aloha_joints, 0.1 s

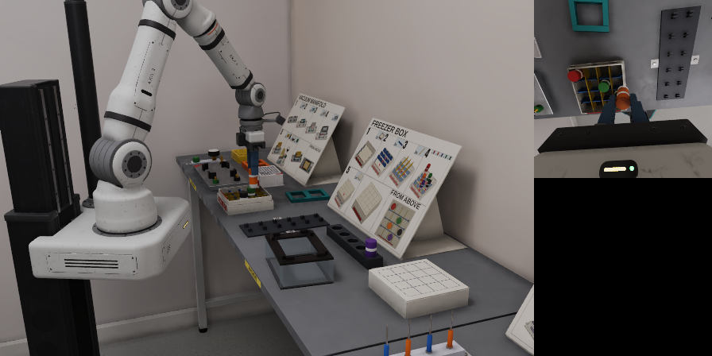R joints -53 20 120 0 40 29, 321 350 981, 0 -1 -100, 42 -91 1, 24. Torso joints 530. Base. Camera 554 -1178 1410, -12 95 -28, 99 12 -3
[-0.932, 0.348, 2.095, -0.007, 0.707, 0.510, 0.22, 0.530, 0.000, 0.000, 0.000]

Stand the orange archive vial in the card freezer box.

[-1.047, 0.375, 2.061, 0.005, 0.711, 0.615, 0.18, 0.530, 0.000, 0.000, 0.000]
